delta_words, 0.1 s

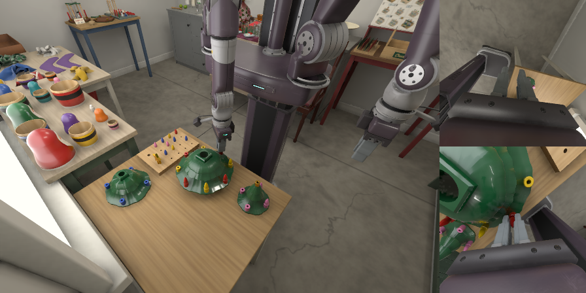R 11 560 563, -1 100 0, -27 0 96, 12. L 382 378 364, -1 100 1, -57 0 -82, 22. Base. Camera 1429, 1 70 71, 100 -1 0

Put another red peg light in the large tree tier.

R down 6 tipaway 0 open 10 L right 0 B500500500
